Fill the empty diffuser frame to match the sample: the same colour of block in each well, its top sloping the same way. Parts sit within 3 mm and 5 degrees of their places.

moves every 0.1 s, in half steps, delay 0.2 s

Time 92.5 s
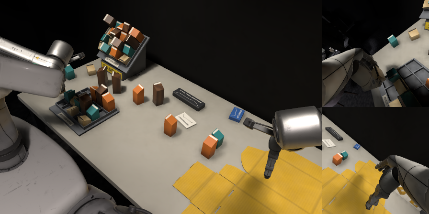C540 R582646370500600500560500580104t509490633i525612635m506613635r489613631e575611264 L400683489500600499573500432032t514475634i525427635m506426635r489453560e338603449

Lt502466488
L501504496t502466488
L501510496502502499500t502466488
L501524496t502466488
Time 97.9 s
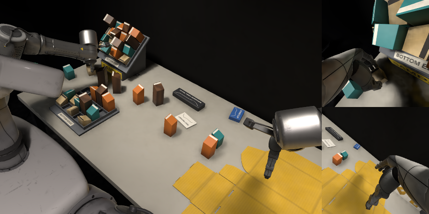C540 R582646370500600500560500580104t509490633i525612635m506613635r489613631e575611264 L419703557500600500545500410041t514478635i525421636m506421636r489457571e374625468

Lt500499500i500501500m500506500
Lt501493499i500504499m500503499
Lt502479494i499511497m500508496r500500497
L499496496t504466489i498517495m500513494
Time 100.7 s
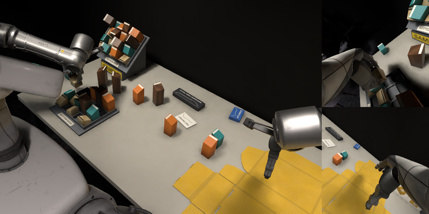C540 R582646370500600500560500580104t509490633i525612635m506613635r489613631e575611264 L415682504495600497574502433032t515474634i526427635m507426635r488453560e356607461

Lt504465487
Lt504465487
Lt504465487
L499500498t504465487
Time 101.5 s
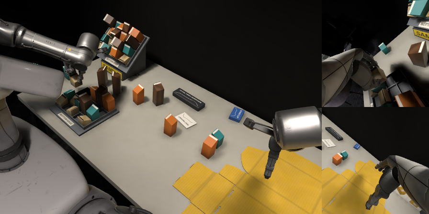C540 R582646370500600500560500580104t509490633i525612635m506613635r489613631e575611264 L415682504489599494575504434032t515474634i526427635m507426635r488453560e358608462

L497544499t504465487
L498546501t504465487
L497538499t504465487
L499528498t504465487
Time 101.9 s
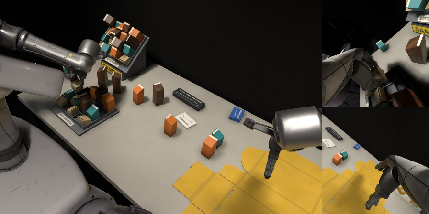C540 R582646370500600500560500580104t509490633i525612635m506613635r489613631e575611264 L415691504489599495575504434032t515474634i527427635m508426635r488453560e360611463

L499518498t504465487
L499516498t504465487
L499516498t505465487
L499516498t505465487
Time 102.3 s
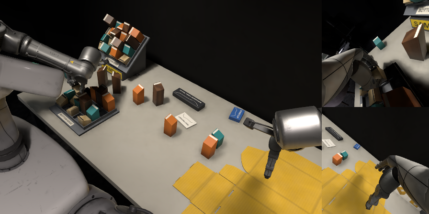C540 R582646370500600500560500580104t509490633i525612635m506613635r489613631e575611264 L415697504489599495575504434032t515474634i527427635m508426635r488453560e361614464

L497512499t505465487
L497508499t505465487
L499504498t505465487
Lt505465487
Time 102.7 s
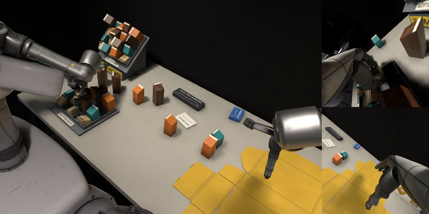C540 R582646370500600500560500580104t509490633i525612635m506613635r489613631e575611264 L415700504489599495575504434032t515474634i527427635m508426635r488453560e361615464

Lt505465487i496520494
Lt505465487
Lt504473492i497515496m499513496
L497500499t501491498i500505499m500505499
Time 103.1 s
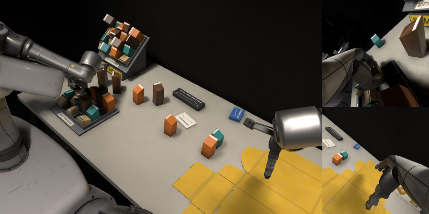C540 R582646370500600500560500580104t509490633i525612635m506613635r489613631e575611264 L415700504490599495575504434032t515474634i526426636m508426635r488453560e361616464

L497502499t500501500i501500500m501500500
Li501500500m500499500
L499500498i500499500
Lt500500499i500499500m500499500
L498496501t500502500i500497500m500497500
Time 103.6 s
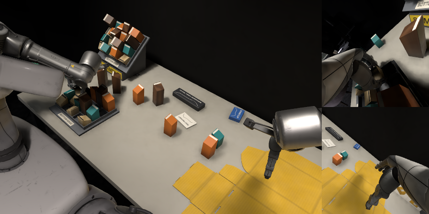C540 R582646370500600500560500580104t509490633i525612635m506613635r489613631e575611264 L415701504490599495575504434036t514476634i527425636m508424636r488453560e361616464

L497486503499500498500t499506499i500494499m500493499r500502503
L493472511t499508500i499491499m499491499r500501505
L479458532501502497500t499505500i499493500m499494500r500501506
L465450559503504497500m499498500r501501506
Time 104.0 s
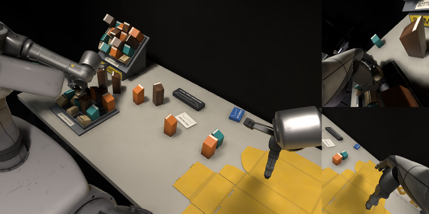C540 R582646370500600500560500580104t509490633i525612635m506613635r489613631e575611264 L415699505490599494575504434044t514480634i527420635m508419635r488454562e360614464

L452452582504504494500r501501505e476478487
L445458597504504492500r500502504e479482488
L441466605506504492500i500501500r500501503e487488492
L441476605506504492500t500499500
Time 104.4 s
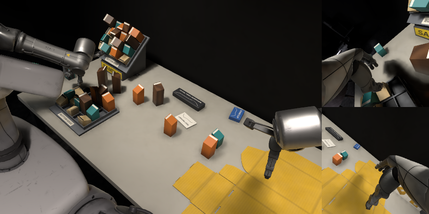C540 R582646370500600500560500580104t509490633i525612635m506613635r489613631e575611264 L408689519493600496573502432053t513484634i526415636m507415635r489455569e355610461

L446492595506504492500
L453506580506504494500
L469518551505502496500
L485520524
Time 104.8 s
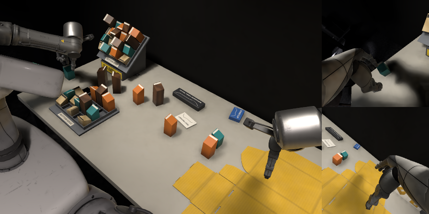C540 R582646370500600500560500580104t509490633i525612635m506613635r489613631e575611264 L396686540499600498571499430052t513483634i526416636m507415635r489456571e354611461

L496514506
hold
L499498498
hold
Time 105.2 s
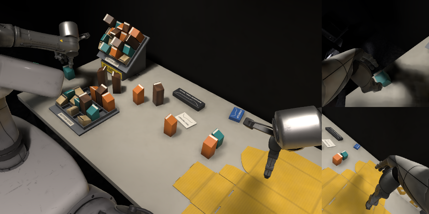C540 R582646370500600500560500580104t509490633i525612635m506613635r489613631e575611264 L393690546500600499571499430051t513483634i526416636m507415635r489456571e355613461

L499502498t500499500i500502500m500501500
L499524498502500499500t501495500i500506499m500505500
L499546498i500506499
L499550498i500505500m500505500
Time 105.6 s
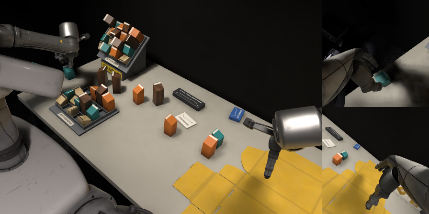C540 R582646370500600500560500580104t509490633i525612635m506613635r489613631e575611264 L393692546500600500571500430048t513482634i526418635m507417635r489456571e355614462

L499540498t500497500i500504500m500504500
L499520498t500497500m500504500
L499504498t500497500i500504500m500504500
Lt501496500i500504500m500504500
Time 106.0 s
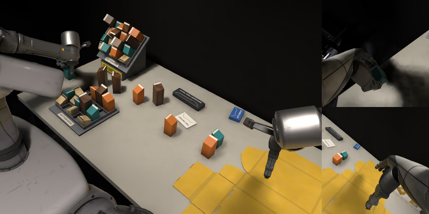C540 R582646370500600500560500580104t509490633i525612635m506613635r489613631e575611264 L394700546500600500571500430038t514477634i526424635m507423635r489456571e356618463

Lt500501500i500499500m500504500
Lt500494499i499502499m500502499
L499496498t502481496i499509498m500507497r500500498
L502484493500504500500t503468490i498515496m500513495r500500497e499486498
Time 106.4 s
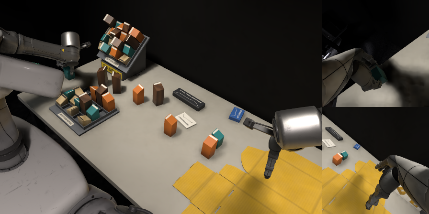C540 R582646370500600500560500580104t509490633i525612635m506613635r489613631e575611264 L394700546500600500571500430036t514477634i526425635m507425635r489456571e356618463

L510468486500512500500t503466488i498517495m499516494r500500497
L526448470502532499500t503466488i498518495m499517494r500500497
L542436450500552500500t503467489r500500497
L556430434500570500500t503467489r500500497
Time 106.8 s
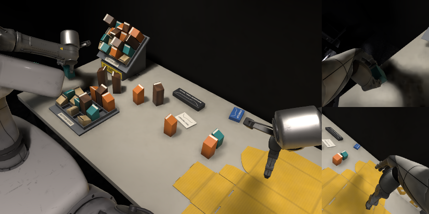C540 R582646370500600500560500580104t509490633i525612635m506613635r489613631e575611264 L396695543500600501563500422032t515474634i525426635m506426635r489456568e353613461

L565434425500580500500t503467488r500500497
L569438419499586498500t503466488r500499497
L573442418497588499500t503466488r500499497
L574448415497590499500t503466488r500499497
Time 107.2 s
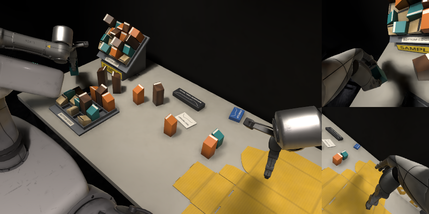C540 R582646370500600500560500580104t509490633i525612635m506613635r489613631e575611264 L409681528500600501512501401032t515474634i526426635m507426635r489456564e341605452

L574456415497590499500t503466488r500499498e479474476
L566470422499582498500t503466488e488478483
L556482434499570496500t503466488r500498499
L537502455497548497500t503466488
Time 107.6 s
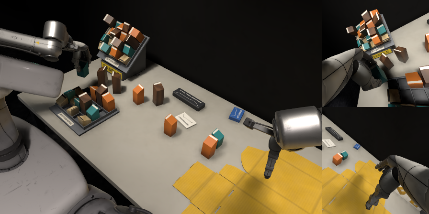C540 R582646370500600500560500580104t509490633i525612635m506613635r489613631e575611264 L424672511499600501450501413032t515474634i526426635m507426635r489455561e335600446

L521514476497526499500t503466488
L507514491t503466488
Lt503466488
L499498498499500498500t503466488
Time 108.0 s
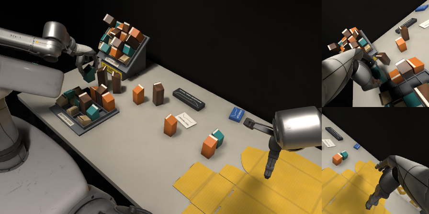C540 R582646370500600500560500580104t509490633i525612635m506613635r489613631e575611264 L430674504500600500432500427032t515474634i526426635m507426635r489453560e336600447

Lt503466488
Lt503466488
L499504496500498500500t503466488
L499512492500496500500t503466488
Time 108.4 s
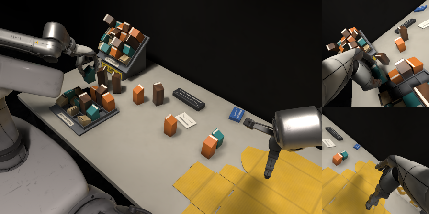C540 R582646370500600500560500580104t509490633i525612635m506613635r489613631e575611264 L430674504501600499431500427032t515474634i526426635m507426635r489453560e335600446

L500532494t503466488
L499552496t503466488
L499564498t503466488
L499564498t503466488
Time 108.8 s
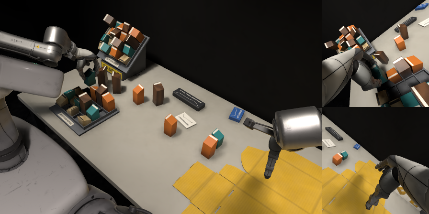C540 R582646370500600500560500580104t509490633i525612635m506613635r489613631e575611264 L430681503500600499433500426032t515474634i526426635m507426635r489453560e336603448

L497552499t503466488
L499536496t503466488
L499524496t503466488
L499518498t503466488
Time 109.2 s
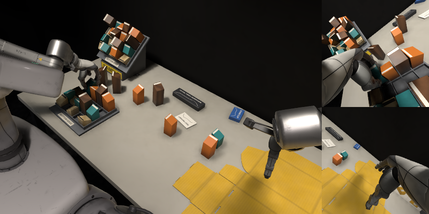C540 R582646370500600500560500580104t509490633i525612635m506613635r489613631e575611264 L430692503501600499433500426032t515474634i526426635m507426635r489453560e338608450

L500516500t503466488
L499516498t502466488
L497514499t502466488
L497508499t502466488
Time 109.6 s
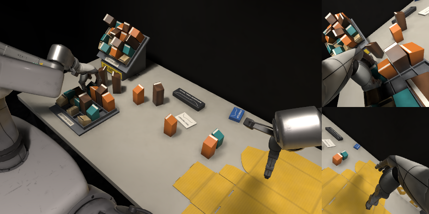C540 R582646370500600500560500580104t509490633i525612635m506613635r489613631e575611264 L430697503501600499433500426032t515474634i526426635m507426635r489453560e338610451

Lt502466488
Lt502466488
Lt502466488
Lt502466488
Lt501474492i498513496m500512495
L499500498t500491498i499505499m500504499
Lt500501500i500499500m499500500
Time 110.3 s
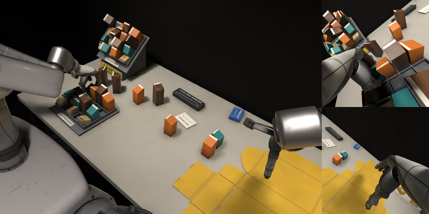C540 R582646370500600500560500580104t509490633i525612635m506613635r489613631e575611264 L430698503501600499433500426032t515474634i526426635m507426635r489453560e339610451

Lm500499500
Li500499500m500499500
L499498498t500500499i500499500m500499500
L499494498t500502500i500497500m500497500
L499482498t499506500i500493500m500493500r500502503
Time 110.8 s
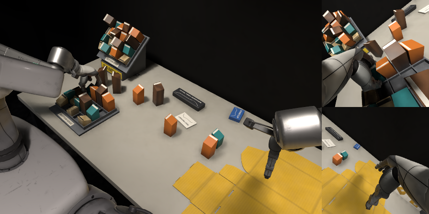C540 R582646370500600500560500580104t509490633i525612635m506613635r489613631e575611264 L430698503501600499433500426036t514477634i526424635m507424635r489453560e339611452

L501464497t499508500i500492500m500492500r500503507
L510438492t499505500r500503507
L526418483r500501506e505466496
L557418468500498500500r500500504e523474511
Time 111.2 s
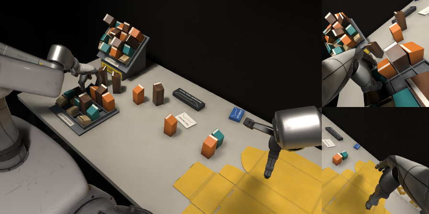C540 R582646370500600500560500580104t509490633i525612635m506613635r489613631e575611264 L430693503501600500433500426050t513483634i526417635m507416635r489456565e338607450

L587430451t500499500r500500503e546486529
L608450439501498502500e564502544
L617466434501498502500r500500501e583506552
L619480433500498500500e597508553
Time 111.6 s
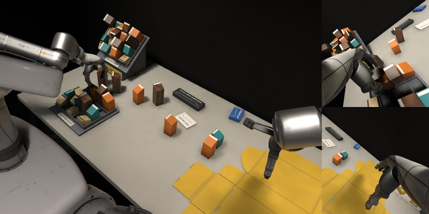C540 R582646370500600500560500580104t509490633i525612635m506613635r489613631e575611264 L444677496501600500434500425052t513483634i526415635m507415635r489456570e345604455

L619486433500498500500
L618494432500498500500
L618500432500498500500
L618506432500498500500e634520532
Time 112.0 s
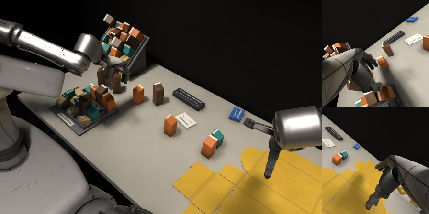C540 R582646370500600500560500580104t509490633i525612635m506613635r489613631e575611264 L470674482500600500435500424052t513483634i526415635m507415635r489456571e368606465

L616510432502498499500e638514520
L618514432502498499500e641518510
L615518435502498499500e640526500
L604526441499498498500e626532492
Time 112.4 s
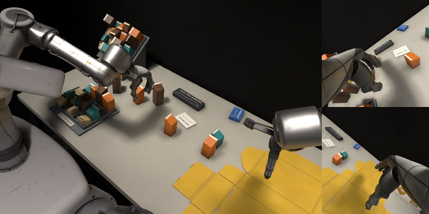C540 R582646370500600500560500580104t509490633i525612635m506613635r489613631e575611264 L495676467500600500437500423052t513483634i526415635m507415635r489456571e397610470

L590532448499498498500e609532485
L560532465501498497500
L530526481
L508514493
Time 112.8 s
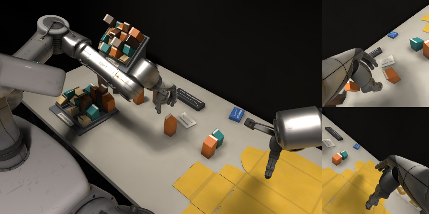C540 R583646370500600500560500580104t509490633i525612635m506613635r489613631e575611264 L517682455499600500438499422052t513483634i526415635m507415635r489456571e420616467

hold
hold
hold
hold
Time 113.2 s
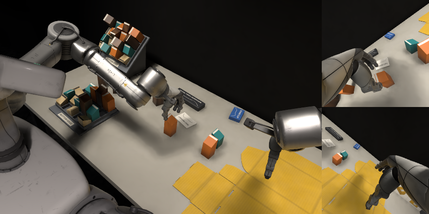C540 R582646370500600500560500580104t509490633i525612635m506613635r489613631e575611264 L520684453500600501438500421052t513483634i526415635m507415635r489456571e421617467

L498498501
L496510501t500497500i500503500m500503500
L496530501t501495500i500505500m500505500
L496542501m500505500
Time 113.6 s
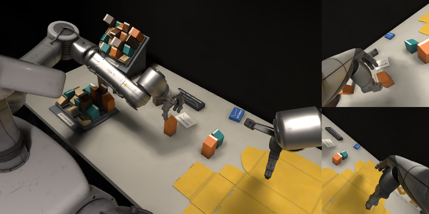C540 R583646370500600500560500580104t509490633i525612635m506613635r489613631e575611264 L520685454500600501438501421051t513483634i526415635m507415635r489456571e421618467

L498538501500502500500t501496500i500505500m500505500
L498526501t500497500i500505500m500505500
L497510499500500500500t500497500i500505500m500505500
L496502499t500497500i500505500m500505500
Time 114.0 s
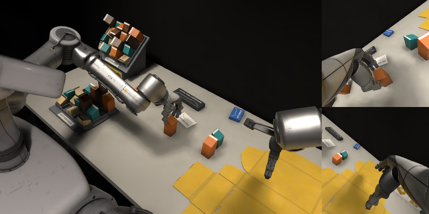C540 R583646370500600500560500580104t509490633i525612635m506613635r489613631e575611264 L520693454500600500438500422040t514478634i526421635m507422635r489456571e422624467

Lt500501500i500505500m500505500
Lt500495499i499502499m500502499
Lt502480496i499507498m500507497r500500498
L494492500500502500500t503466490i498512496m500512495r500500497e499490503
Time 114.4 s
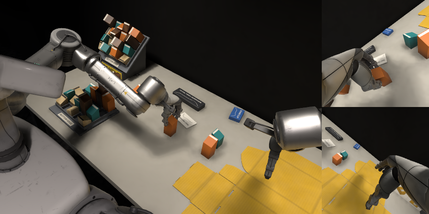C540 R582646370500600500560500580104t509490633i525612635m506613635r489613631e575611264 L519694454500600500438500422036t514479634i526427635m507427636r489456571e422624467

L485478501500506500500t504465489i498516496m499515494r500500497e485482505
L461462503500518500500t503465488i498518495m499517493r500500497e450470513
L429448508500534500500t503466488r500500497e405456518
L401440513499548498500t503466488r500500497e367446514
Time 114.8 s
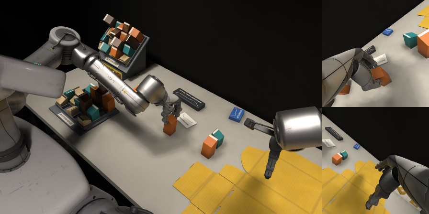C540 R583646370500600500560500580104t509490633i525612635m506613635r489613631e575611264 L518691454500600500435500424032t515474634i525426635m507426635r489456568e417620468

L383440515500556500500t503466488r500499497
L372442517498562501500t503466488r500499497
L368446516498564501500t503466488r500499497
L370450515498564501500t503466488r500499497
